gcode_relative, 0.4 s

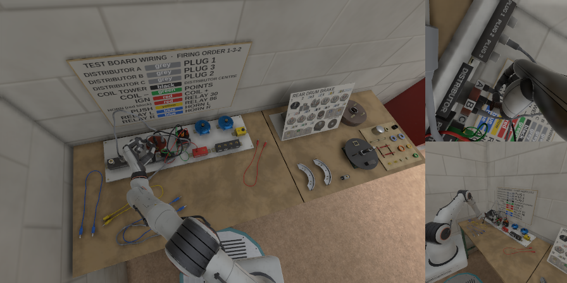R 738 425 113, 86 -49 -16, 50 87 3, 0, tips 23 52 154, 26 80 156, 9 64 88, -14 61 79, -31 59 72. Base. Camera 300 244 989, 42 -14 -89, -9 -99 11

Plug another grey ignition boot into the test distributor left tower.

G91 G1 X-0.3 Y-0.1 Z-2.6
M100 (thumb) -0.1 1.0 -0.8
M100 (index) -0.7 0.3 2.2
